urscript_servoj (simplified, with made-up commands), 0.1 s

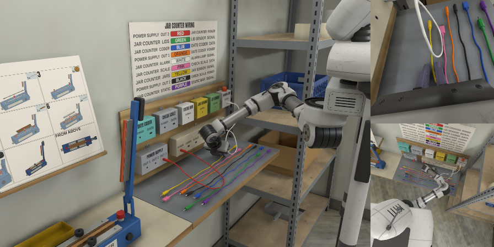R joints 60 100 -115 108 -116 98 141, 694 -249 16, -2 -70 -71, -100 2 1, 15. Torso joints 626. Base. Camera 174 1096 654, 45 -83 -32, -88 -47 -1
servoj([1.0506, 1.7518, -2.0083, 1.8834, -2.0328, 1.7061, 2.4617])
rq_move(221)
set_torso([0.626])
set_base([0.000, 0.000, 0.0000])

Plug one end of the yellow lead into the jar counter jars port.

rq_move(255)
